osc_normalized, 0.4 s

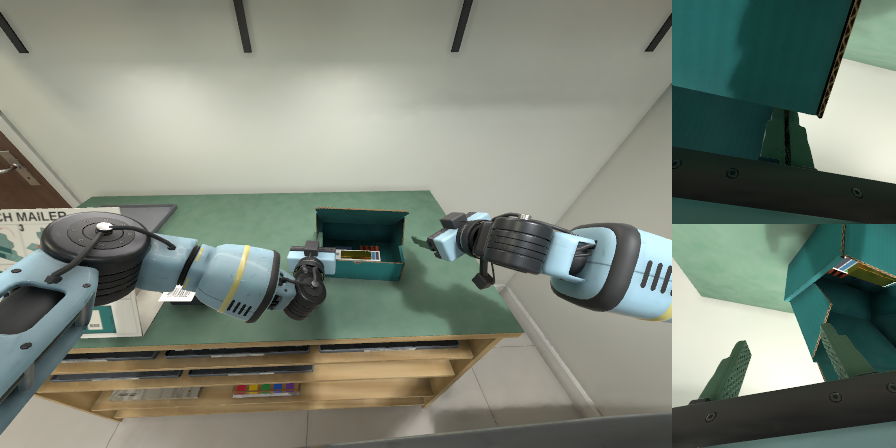R 521 -263 1062, 81 13 -57, -35 89 -29, 74. L 595 11 989, 98 -14 -15, 14 99 -1, 2. Base. Head -4 40. Camera 138 -6 1419, 76 -6 -64, -7 -100 0

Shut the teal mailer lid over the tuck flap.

[0.184, 0.041, 0.385, -0.314, 0.421, 0.441, -0.35, 0.000, 0.000, 0.000, 0.000, 0.000, 0.000, 1.00, 0.000, 0.000, 0.000, 0.000, 0.000]
